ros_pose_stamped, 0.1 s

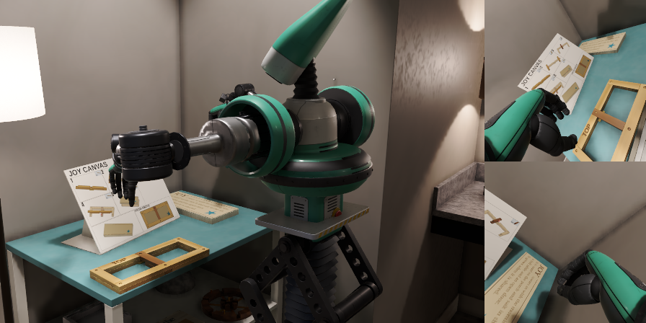R 655 -319 329, 15 0 -99, 99 7 15, 0, tips 15 41 125, 21 54 125, 4 51 126, -13 51 121, -28 55 110. L 410 279 246, 8 -6 -99, -85 52 -10, 37, tips 15 -21 125, 21 -73 125, 4 -72 125, -13 -73 122, -28 -75 109. Base. Camera -706 1076 676, 64 -73 -23, -75 -66 1
right_pose: {position: {x: 0.6546, y: -0.3193, z: 0.3292}, orientation: {x: 0.680, y: 0.729, z: 0.051, w: 0.054}}
right_gripper: {position: 0.0000}
right_thumb: {thumb_x: 0.0151, thumb_y: 0.0409, thumb_z: 0.1248}
right_index: {index_x: 0.0212, index_y: 0.0540, index_z: 0.1254}
right_middle: {middle_x: 0.0042, middle_y: 0.0510, middle_z: 0.1255}
right_ring: {ring_x: -0.0128, ring_y: 0.0511, ring_z: 0.1213}
right_little: {little_x: -0.0279, little_y: 0.0547, little_z: 0.1097}
left_pose: {position: {x: 0.4098, y: 0.2792, z: 0.2461}, orientation: {x: -0.488, y: 0.871, z: -0.045, w: 0.023}}
left_gripper: {position: 0.0366}
left_thumb: {thumb_x: 0.0147, thumb_y: -0.0209, thumb_z: 0.1248}
left_index: {index_x: 0.0206, index_y: -0.0727, index_z: 0.1254}
left_middle: {middle_x: 0.0041, middle_y: -0.0723, middle_z: 0.1253}
left_ring: {ring_x: -0.0129, ring_y: -0.0730, ring_z: 0.1219}
left_little: {little_x: -0.0278, little_y: -0.0749, little_z: 0.1094}
base: {forward: 0.0000, left: 0.0000, turn_left: 0.000}

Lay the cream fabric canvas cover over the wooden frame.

right_pose: {position: {x: 0.6543, y: -0.3192, z: 0.3290}, orientation: {x: 0.680, y: 0.730, z: 0.051, w: 0.054}}
right_thumb: {thumb_x: 0.0150, thumb_y: 0.0452, thumb_z: 0.1234}
right_index: {index_x: 0.0212, index_y: 0.0519, index_z: 0.1252}
right_middle: {middle_x: 0.0042, middle_y: 0.0499, middle_z: 0.1250}
right_ring: {ring_x: -0.0128, ring_y: 0.0513, ring_z: 0.1212}
right_little: {little_x: -0.0277, little_y: 0.0531, little_z: 0.1096}
left_pose: {position: {x: 0.4096, y: 0.2789, z: 0.2456}, orientation: {x: -0.488, y: 0.871, z: -0.045, w: 0.022}}
left_gripper: {position: 0.0369}
left_thumb: {thumb_x: 0.0147, thumb_y: -0.0208, thumb_z: 0.1248}
left_index: {index_x: 0.0207, index_y: -0.0730, index_z: 0.1257}
left_middle: {middle_x: 0.0044, middle_y: -0.0724, middle_z: 0.1256}
left_ring: {ring_x: -0.0128, ring_y: -0.0727, ring_z: 0.1219}
left_little: {little_x: -0.0277, little_y: -0.0747, little_z: 0.1094}
base: {forward: 0.0103, left: 0.0010, turn_left: 0.008}
